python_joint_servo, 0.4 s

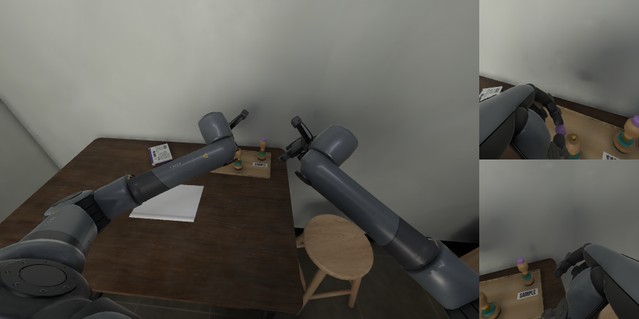R joints 48 28 -48 104 26 -72 100, 636 57 150, 12 61 -78, 95 -30 -9, 33, tips 17 12 124, 27 80 125, 6 44 75, -13 40 66. L joints 30 52 -33 111 23 -83 112, 651 255 115, 38 -33 -86, -55 -83 8, 3, tips 17 -31 107, 25 -58 109, 6 -44 67, -13 -41 60. Torso joints 540. Base. Head 21 41. Camera 129 30 553, 70 26 -66, 35 -94 0
right.servo_j([0.845, 0.497, -0.832, 1.810, 0.455, -1.260, 1.744])
right.gripper.move(0.033)
right.move_thumb(0.017, 0.012, 0.124)
right.move_index(0.027, 0.080, 0.125)
right.move_middle(0.006, 0.044, 0.075)
right.move_ring(-0.013, 0.040, 0.066)
left.servo_j([0.529, 0.905, -0.569, 1.935, 0.394, -1.456, 1.962])
left.gripper.move(0.003)
left.move_thumb(0.017, -0.031, 0.107)
left.move_index(0.025, -0.058, 0.109)
left.move_middle(0.006, -0.044, 0.067)
left.move_ring(-0.013, -0.041, 0.060)
torso.move(0.540)
base.move(0.000, 0.000, 0.000)
head.move(0.360, 0.722)

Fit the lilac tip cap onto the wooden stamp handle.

right.gripper.move(0.034)
left.servo_j([0.523, 0.889, -0.585, 1.955, 0.373, -1.474, 1.981])
left.gripper.move(0.001)
left.move_thumb(0.018, -0.034, 0.106)
left.move_index(0.025, -0.055, 0.108)
left.move_ring(-0.013, -0.041, 0.061)
head.move(0.362, 0.720)
